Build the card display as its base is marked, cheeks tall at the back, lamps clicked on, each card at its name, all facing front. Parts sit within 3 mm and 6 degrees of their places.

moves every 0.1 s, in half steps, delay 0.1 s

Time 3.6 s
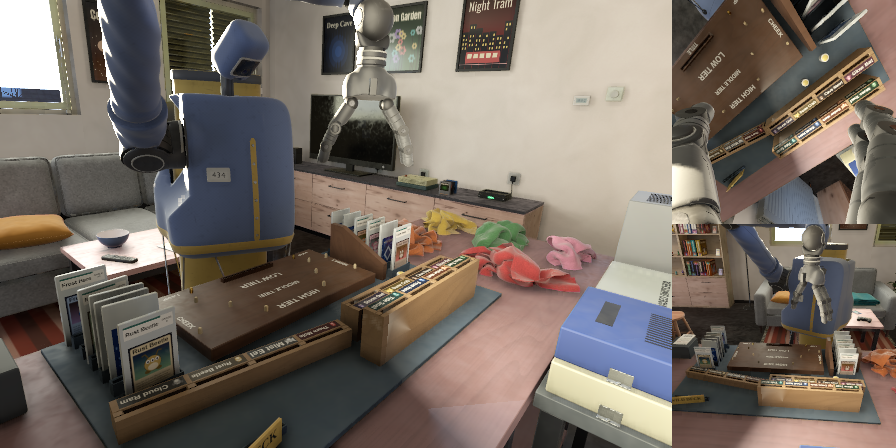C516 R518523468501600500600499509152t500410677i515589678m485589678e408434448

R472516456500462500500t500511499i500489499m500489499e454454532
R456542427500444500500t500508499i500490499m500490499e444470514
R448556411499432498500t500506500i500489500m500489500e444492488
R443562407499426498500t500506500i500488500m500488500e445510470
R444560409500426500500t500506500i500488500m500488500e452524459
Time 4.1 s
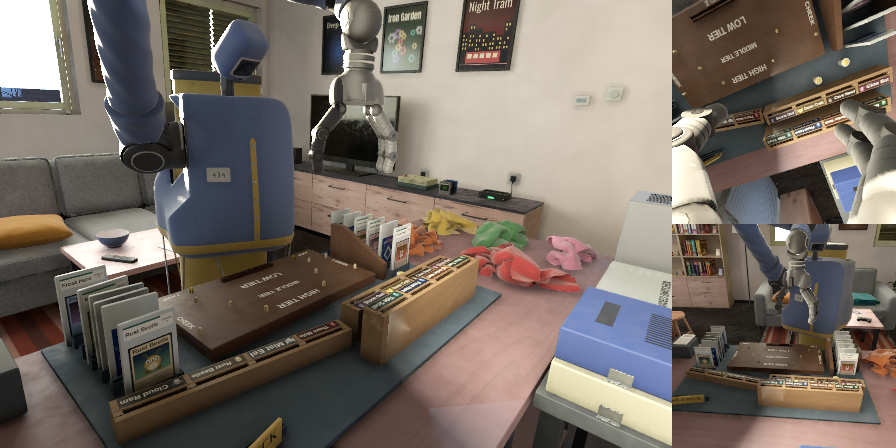C516 R508531451500600500586500551122t500426677i515570678m485570678e395428449

R444560409500426500500t500507500i500488500m500488500e456528458
R446562408497424500500t500508500i500488500m500488500
R443562407497424500500t500508500i500488500m500488500
R442562406497424500500t500509500i500488500m500488500
R442562406497424500500t500509500i500488500m500488500e470516478
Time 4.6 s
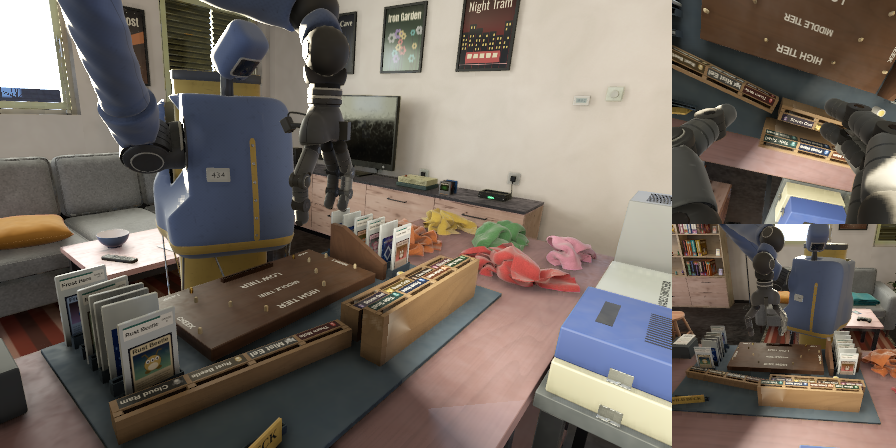C516 R493548426500600500535499594093t500437677i515552678m485552678e384433441

R443562404497424500500t500510500i500489500m500489500e475514482
R444562406497424500500t500510500i500495500m500495500e481514482
R442564406497424500500t500510500i500495500m500495500e482522478
R444568409497426500500t500512500e471552451
R450572417497432500500t500502500i500498500m500498500e461590423
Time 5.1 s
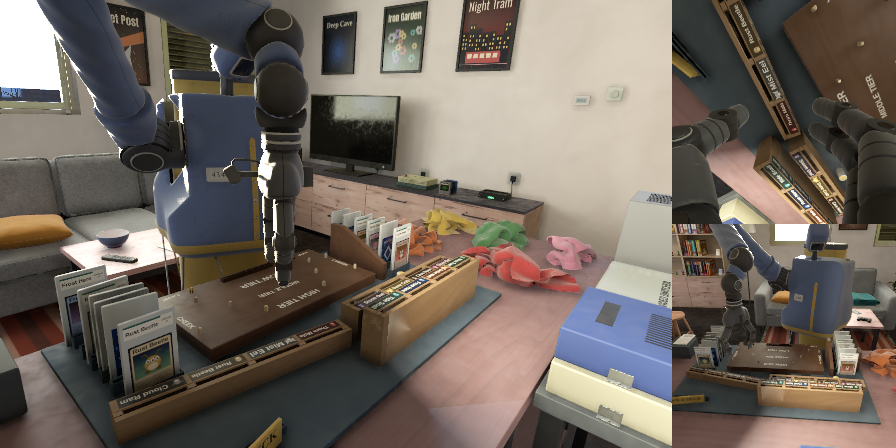C516 R478565401500600500467500595066t500451677i515540678m485540678e377439434

R462580438498450501500t500513498i500489498m500489498e461610413
R478584464498470501500t500505500i500499500m500499500e475606425
R491568486497486500500t500514497i500491498m500491498e486586444
R499546498497494500500t500499501i500505501m500505501e495556465
R500522503e500528484
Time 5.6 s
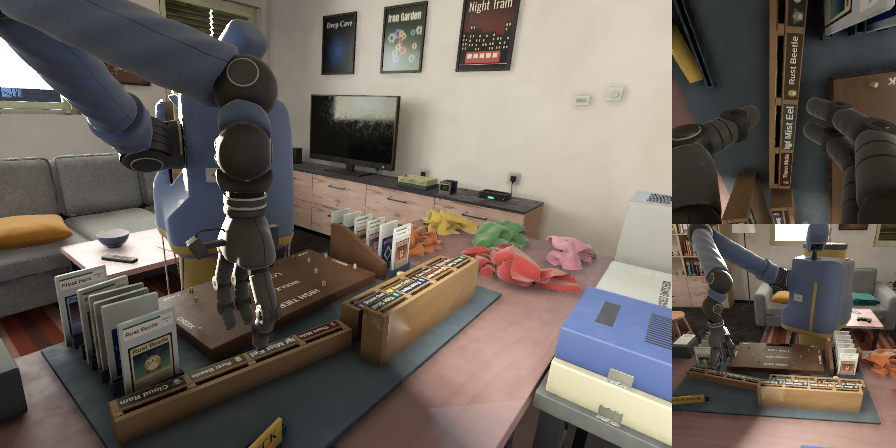C516 R471585389501600500439500579046t500465675i515533677m485533677e370461418

Re502512493
hold
hold
hold
hold
R501496504
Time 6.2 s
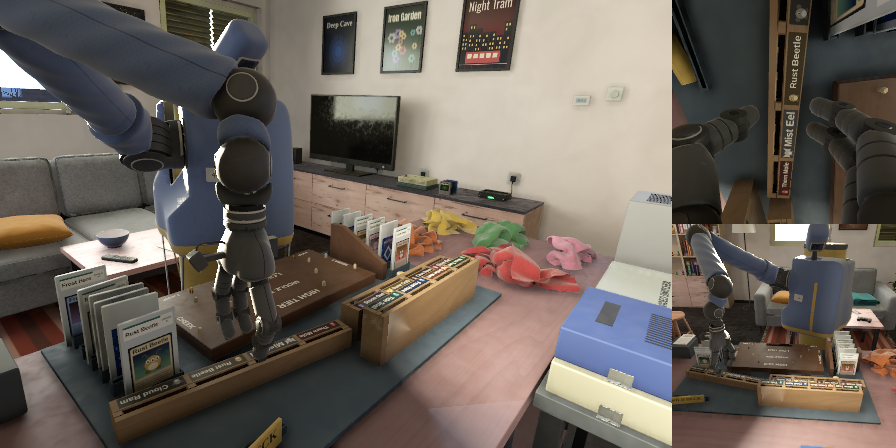C516 R471587388501600499438501579055t500460677i515538678m485538678e370462418

R502494506
hold
hold
hold
R501518502
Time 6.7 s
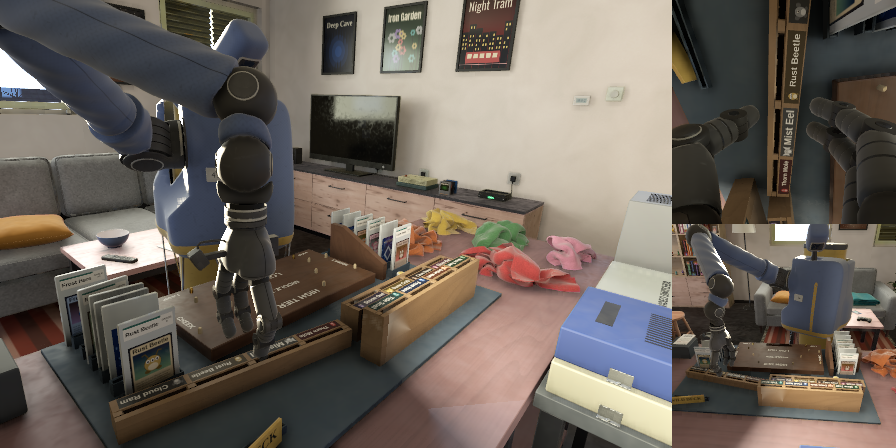C516 R471586389501600499438501579055t500460677i515538678m485538678e370462418

R503538500501500502500
R503548500
R501544502
R500536503
R500528503
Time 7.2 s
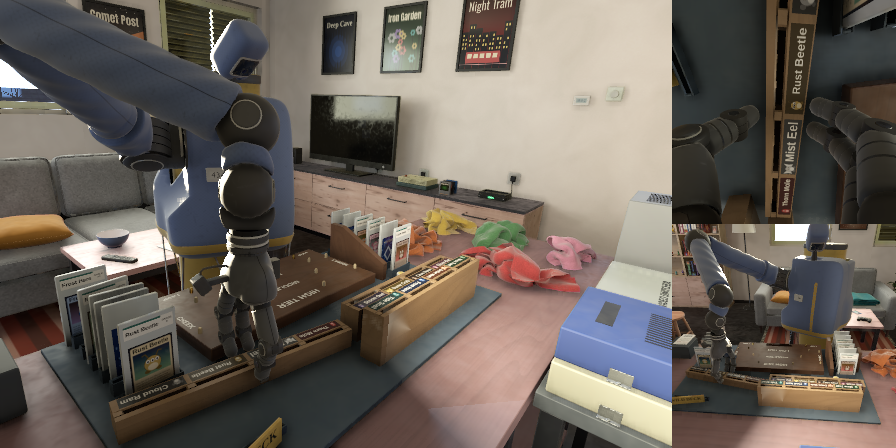C516 R471597389500600500438500579055t500460677i515538678m485538678e372468415

R500516503
hold
hold
Rt500505500i500496500m500496500
Rt500511500i500489500m500489500
R501498502t500509498i500493499m500493499
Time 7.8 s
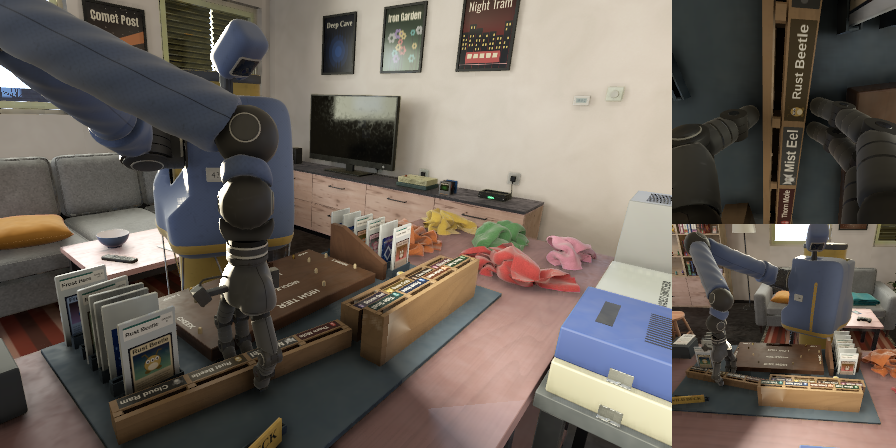C516 R471599389500600500438500579052t500462677i515537678m485537678e372470414

Rt500503500i500498500m500498500
Rt500506498i500496499m500496499
Rt500520494i500485496m500485496
Rt500533487i500474492m500474492
Rt500536484i500472490m500472490
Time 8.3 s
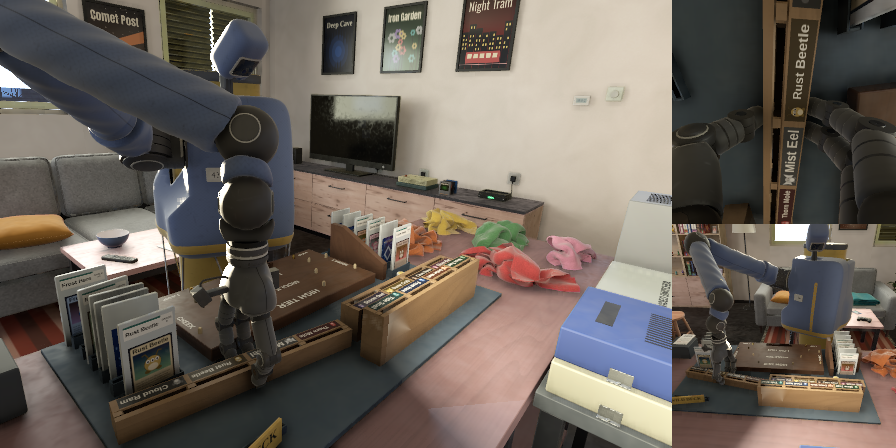C516 R471600389500600500438500579038t500470676i515530678m485530678e372470414

Ri500472490m500472490
Rm500472490
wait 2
R501476502
R501450502
R503414503e495456522
